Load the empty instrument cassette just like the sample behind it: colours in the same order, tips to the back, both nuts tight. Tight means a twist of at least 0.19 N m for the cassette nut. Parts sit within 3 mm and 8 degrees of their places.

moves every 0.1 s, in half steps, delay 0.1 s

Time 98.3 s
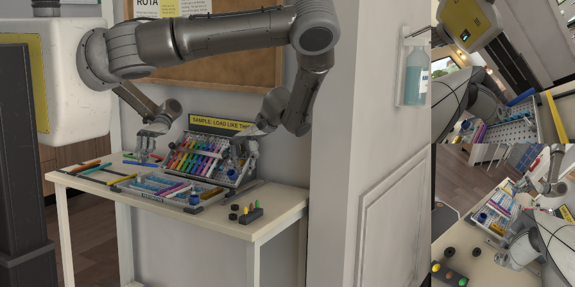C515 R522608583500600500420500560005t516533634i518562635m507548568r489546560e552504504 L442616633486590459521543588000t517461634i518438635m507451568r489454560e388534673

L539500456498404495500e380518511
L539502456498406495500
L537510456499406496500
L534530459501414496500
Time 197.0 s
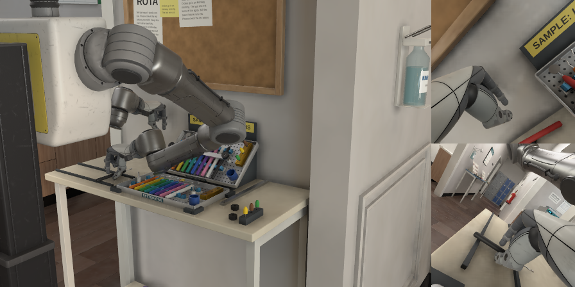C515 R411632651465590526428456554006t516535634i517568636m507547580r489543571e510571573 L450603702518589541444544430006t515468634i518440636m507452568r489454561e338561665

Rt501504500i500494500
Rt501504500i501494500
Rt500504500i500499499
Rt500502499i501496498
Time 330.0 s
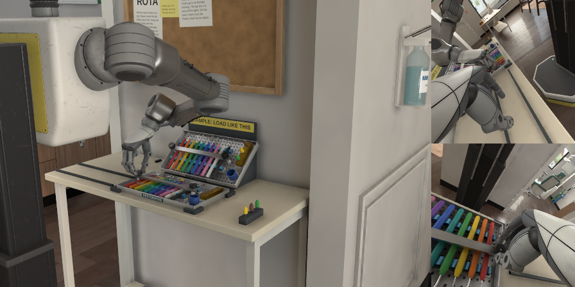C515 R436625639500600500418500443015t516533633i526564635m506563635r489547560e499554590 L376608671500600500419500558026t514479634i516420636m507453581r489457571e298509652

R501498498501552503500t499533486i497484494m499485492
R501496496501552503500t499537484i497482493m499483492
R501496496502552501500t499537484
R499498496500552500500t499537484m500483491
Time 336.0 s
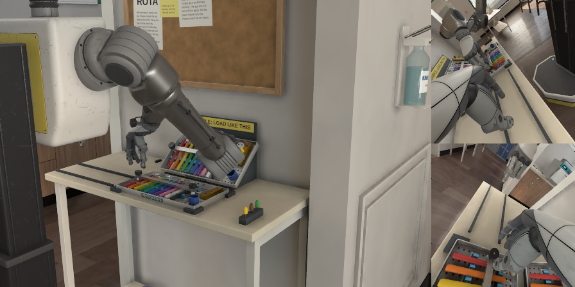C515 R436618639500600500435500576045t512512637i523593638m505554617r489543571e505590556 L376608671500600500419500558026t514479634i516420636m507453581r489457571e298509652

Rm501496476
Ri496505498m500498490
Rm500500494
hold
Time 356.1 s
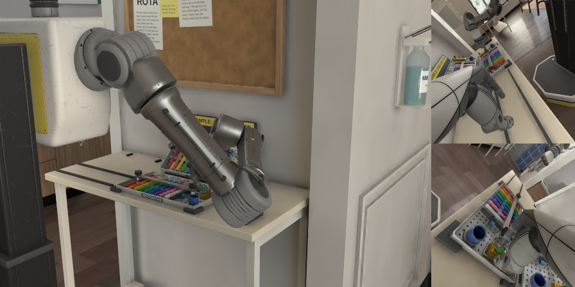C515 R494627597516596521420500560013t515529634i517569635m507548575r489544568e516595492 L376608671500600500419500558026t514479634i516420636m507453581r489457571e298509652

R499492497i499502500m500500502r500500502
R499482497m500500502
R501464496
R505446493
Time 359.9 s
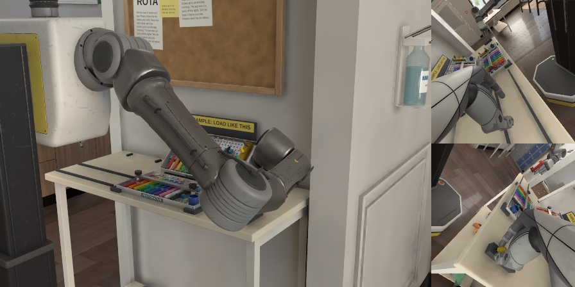C515 R522628555516597521420500560004t516535634i517563636m507547580r489543571e511579452 L376608671500600500419500558026t514479634i516420636m507453581r489457571e298509652

Rt501506500i500497500
Rt501505498i501495498
Rt501508497i502491496m500500497r500500497
Rt501507497
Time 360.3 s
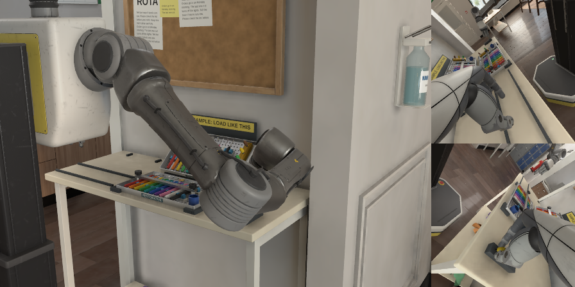C515 R522628555516597521420500560001t516537635i517561636m507547580r489543571e511579452 L376608671500600500419500558026t514479634i516420636m507453581r489457571e298509652

Rt501509498i502490497m500500496r500500497
R499496497t501508498i501491498m500500497r500500497
R499490497t501508498m500500497r500500497
R499484497t501508498m500500497r500500497
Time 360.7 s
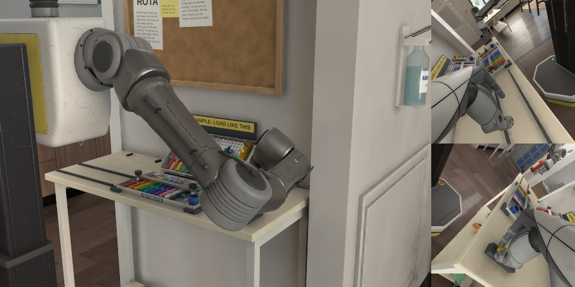C515 R521628555516597521420500560001t516537634i518561636m507547575r489543567e511579452 L376608671500600500419500558026t514479634i516420636m507453581r489457571e298509652

R501472498m500500497r500501497
R500458500
R495458509t501508498m500500497r500501498
R488474523
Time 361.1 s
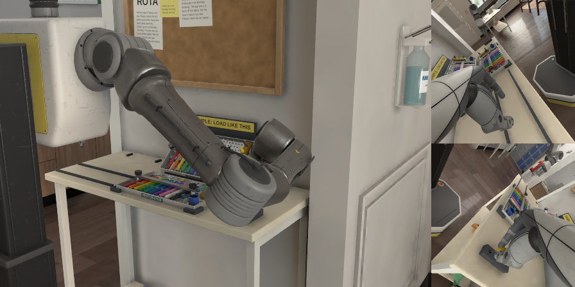C515 R521621556516597521420500560001t516537635i517560636m507547572r489544564e513576452 L376608671500600500419500558026t514479634i516420636m507453581r489457571e298509652

R475488546t501509498m500501498r500501499
R462496573e520536569
R452498594
R446498606
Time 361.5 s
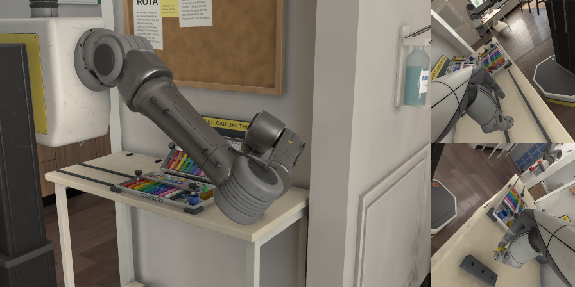C515 R516619567516597521420500560001t516537635i517560636m507548570r489545562e517579460 L376608671500600500419500558026t514479634i516420636m507453581r489457571e299509652

R443498609
R443498609
R447498602
R454496588
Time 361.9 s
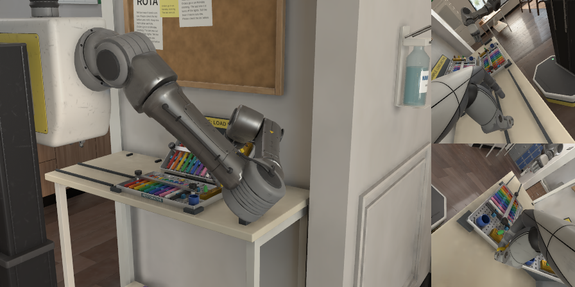C515 R505619590516597520420501560001t516537635i517561636m507549570r489545562e522587483 L376608671500600500419500558026t514479634i516420636m507453581r489457571e299509652

R465500564
R479508535
R492510512
R497506501
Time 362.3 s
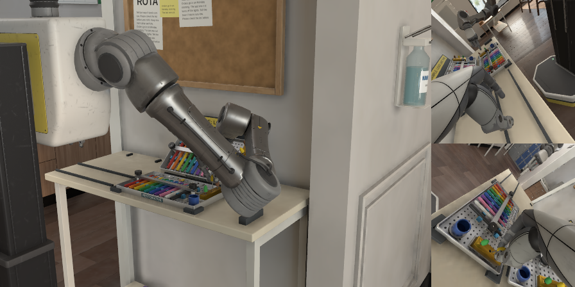C515 R498620602516597520420501560001t516537635i517561636m507549570r489545562e521592498 L376608671500600500419500558026t514479634i516420636m507453581r489457571e298509652

hold
hold
hold
R501502498
R498504499
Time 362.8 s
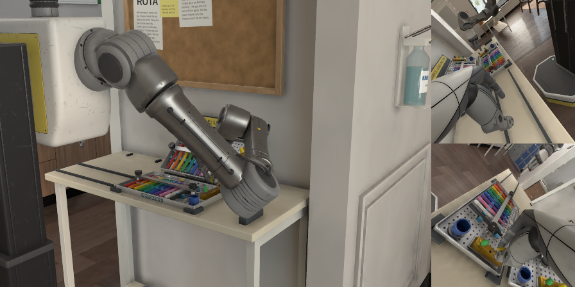C515 R498621603516597521420500560001t516537635i517561636m507549570r489545562e521592499 L376608671500600500419500558026t514479634i516420636m507453581r489457571e298509652

R498508499
R498510499
R499516497
R501520498
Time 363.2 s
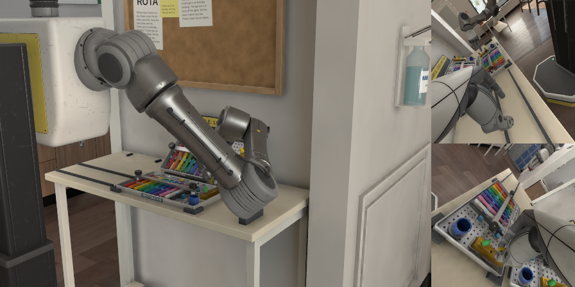C515 R498623603516597521420500559001t516537635i517561636m507549570r489545562e520593499 L376608671500600500419500558026t514479634i516420636m507453581r489457571e298509652

R501518498
R501512498
hold
hold
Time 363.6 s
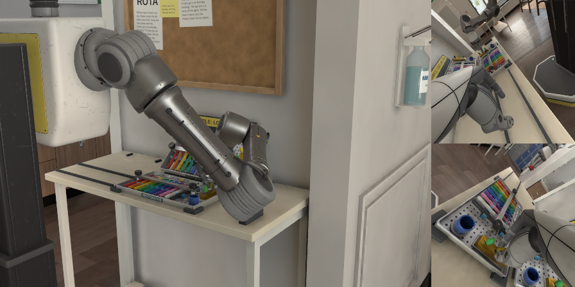C515 R498626603516597521420500559001t516537635i517561636m507549570r489545562e519594498 L376608671500600500419500558026t514479634i516420636m507453581r489457571e298509652

hold
Rt500504499i500495499
Rt500501500i500499500
Rt500499500i500501500
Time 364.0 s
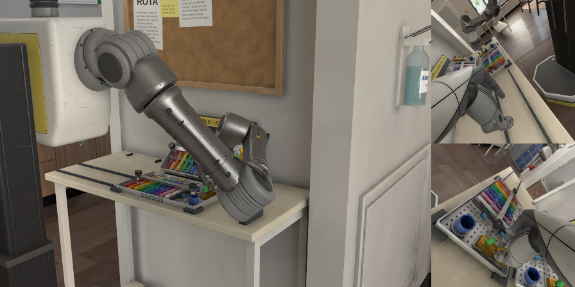C515 R498627603516597521420500560001t516537635i517561636m507549570r489545562e519594498 L376608671500600500419500558026t514479634i516420636m507453581r489457571e298509652

Rt500499500
Rt500499500
Rt500499500i500501500
Rt499495499i499505499m500500501
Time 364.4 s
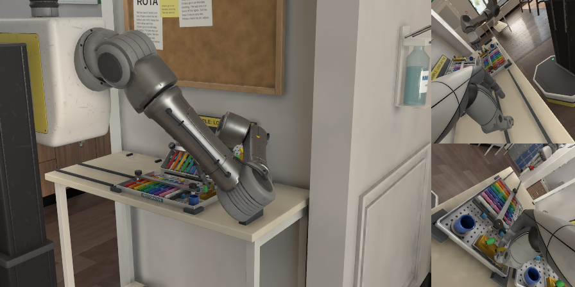C515 R498627603516597521420500560004t516535635i517562637m507549570r489545562e519594498 L376608671500600500419500558026t514479634i516420636m507453581r489457571e298509652

Rt499493499i499510499m500498504r500499504
Rm500499504r500499506
Rt500497500r500499506
Rt500501500m500498504r500499505
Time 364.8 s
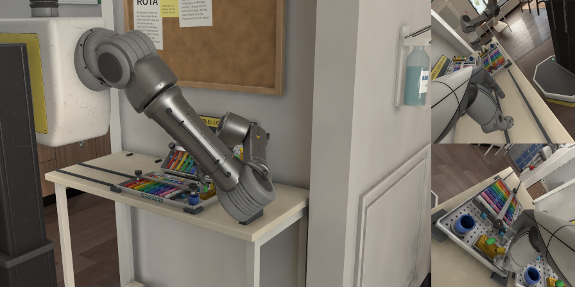C515 R498627603516597521420500560013t515529634i516570636m507547573r489544566e519594498 L376608671500600500419500558026t514479634i516420636m507453581r489457571e298509652

Rt500501500m500498504
R499494496m500499504
R499486496i500499500r500500501
R501464496i500499500m500501502
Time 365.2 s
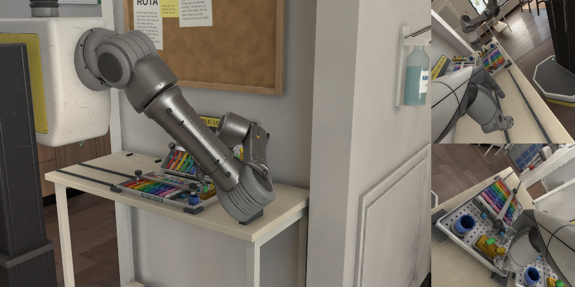C515 R498626603516597521420500560013t515529634i516572636m507545578r489543571e519594498 L376608671500600500419500558026t514479634i516420636m507453581r489457571e298509652

R503434497
R512414489497500503500
R530412475492500506500m499501501
R556432454486500510500
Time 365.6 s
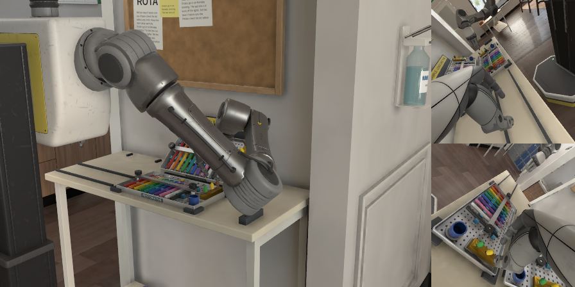C515 R499615602515597520420500560013t515529634i516572636m507546579r489543571e523590500 L376608671500600500419500558026t514479634i516420636m507453581r489457571e298509652

R578460434480498514500e531460471
R590484425477500517500
R585498428480500516500
R566508445483500511500
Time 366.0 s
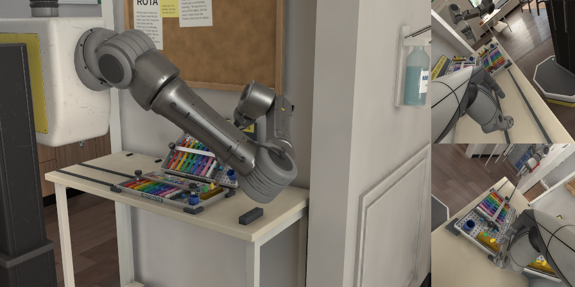C515 R512605590506599509419500559014t515529634i516572636m506547580r489543571e530582494 L376608671500600500419500558026t514479634i516420636m507453581r489457571e298509652

R540518465489500507500
R517518483
R505510493496500501500
R501502498498500499500
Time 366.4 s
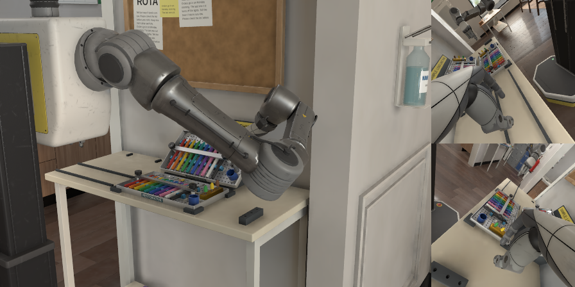C515 R522608582500600501419499559014t515529634i516572636m506547580r489543571e531579489 L376608671500600500419500558026t514479634i516420636m507453581r489457571e298509652

R501500498
hold
hold
hold
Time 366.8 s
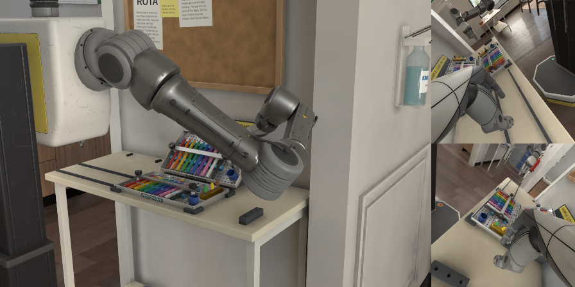C515 R522608582500600500419500559014t515529634i516572636m506547580r489543571e532578490 L376608671500600500419500558026t514479634i516420636m507453581r489457571e298509652

hold
hold
hold
hold
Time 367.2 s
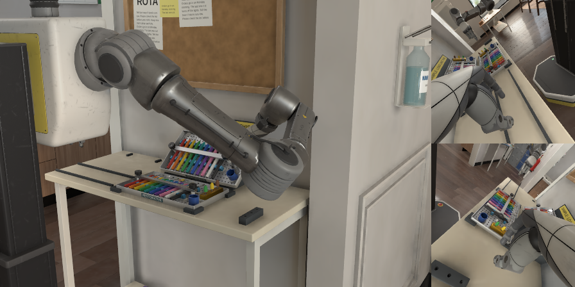C515 R522608582500600500419500559014t515529634i516572636m506547580r489543571e532578490 L376608671500600500419500558026t514479634i516420636m507453581r489457571e298509652

hold
hold
hold
hold
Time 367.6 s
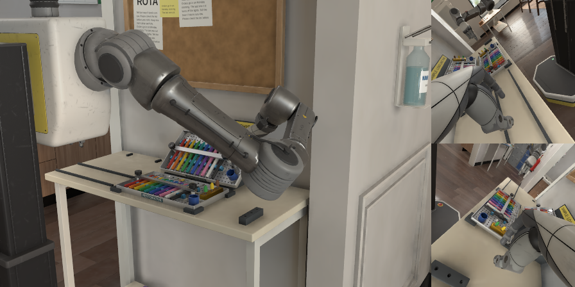C515 R522608582500600500419500559014t515529634i516572636m506547580r489543571e532578490 L376608671500600500419500558026t514479634i516420636m507453581r489457571e298509652

done
